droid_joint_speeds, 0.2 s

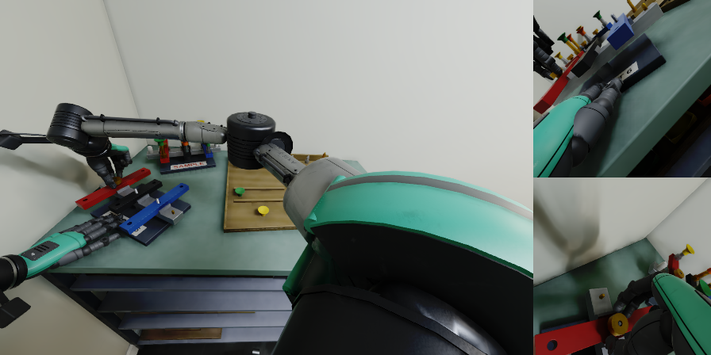R joints 97 30 -90 72 54 -79 76, 673 -176 955, 0 -1 -100, 87 -49 1, 31, tips 15 24 125, 24 70 125, 6 69 125, -10 40 66, -22 39 59. L joints 71 28 -80 79 96 -32 -37, 562 -52 829, 13 -28 -95, -32 90 -31, 30, tips 56 -104 74, 27 -144 97, 4 -154 101, -18 -145 97, -39 -121 88. Torso joints 235. Base. Head -55 31. Camera 107 -73 1303, 42 -70 -58, -81 -57 11

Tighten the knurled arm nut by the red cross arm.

[-0.05, 0.22, 0.09, 0.17, 0.13, 0.37, -0.62, 0.68, 0.000, 0.000, 0.000, 0.000, 0.000, 0.000, 0.000, 0.000, 0.000, 0.000, 0.000, 0.000, 0.000, 0.000, 0.000, 0.00, 0.00, 0.00, 0.00, 0.00, 0.00, 0.00, 0.84, 0.000, 0.000, 0.000, -0.002, 0.006, 0.004, 0.000, 0.000, 0.000, 0.000, 0.006, 0.003, 0.000, 0.000, 0.000, 0.000, 0.000, 0.000, 0.00, 0.00, 0.00]
